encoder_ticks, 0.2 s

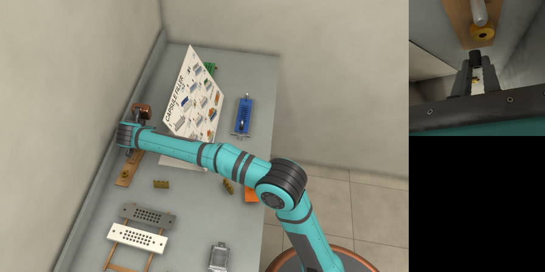R joints 33 24 82 -47 64 87, 719 -605 47, -15 -69 -71, 98 -22 0, 17. Base. Camera 550 377 1185, -4 -64 -77, -100 6 1
2425,2320,2979,1512,2780,3040,17,0,0,2048

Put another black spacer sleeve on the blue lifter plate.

2407,2296,2953,1528,2819,3005,9,0,0,2048
